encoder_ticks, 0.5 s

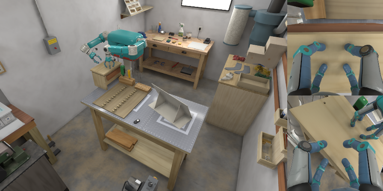R joints 55 42 -35 98 109 -88 51, 408 -97 1222, -31 66 -69, 95 24 -20, 48, tips 0 -31 123, 31 0 123, 0 30 123, -31 0 123. L joints 93 36 -78 100 98 -84 -54, 411 57 1197, 0 -1 -100, 72 69 -1, 56, tips 0 35 123, 35 0 123, 0 -35 123, -35 0 123. Torso joints 649. Base. Camera 1641 1237 2123, -67 -39 -63, -51 86 0
2670,2521,1645,3158,3290,1044,2626,48,0,-31,123,31,0,123,0,30,123,-31,0,123,3111,2459,1158,3189,3163,1087,1438,56,0,35,123,35,0,123,0,-35,123,-35,0,123,649,0,0,2048

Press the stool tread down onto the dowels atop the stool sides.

2875,2445,1493,3161,3141,921,2552,54,0,-34,123,34,0,123,0,34,123,-34,0,123,3109,2457,1155,3188,3160,1087,1438,58,0,35,123,34,0,123,0,-37,124,-38,0,124,649,0,0,2048
